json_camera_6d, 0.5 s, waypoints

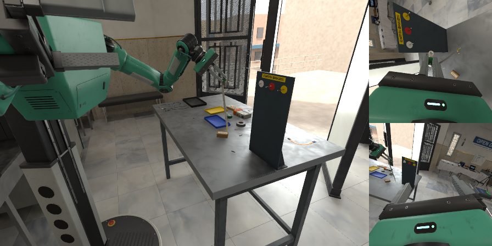R -87 -102 229, 87 -17 46, 44 -11 -89, 110. L 164 -196 807, 74 67 5, -65 69 32, 11. Base. Camera 535, -5 -91 -40
{"right": {"position": [-0.087, -0.102, 0.229], "rotation": [-0.203, -0.979, 0.016, 0.443, -0.106, -0.890], "gripper": 0.110}, "left": {"position": [0.164, -0.196, 0.807], "rotation": [-0.184, 0.269, -0.945, -0.649, 0.689, 0.322], "gripper": 0.011}, "base": [0.000, 0.000, 0.000]}

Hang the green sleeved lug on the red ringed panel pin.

{"right": {"position": [-0.087, -0.102, 0.229], "rotation": [-0.204, -0.979, 0.017, 0.443, -0.108, -0.890], "gripper": 0.110}, "left": {"position": [0.164, -0.196, 0.806], "rotation": [-0.184, 0.269, -0.946, -0.649, 0.689, 0.322], "gripper": 0.000}, "base": [0.011, -0.072, -0.079]}
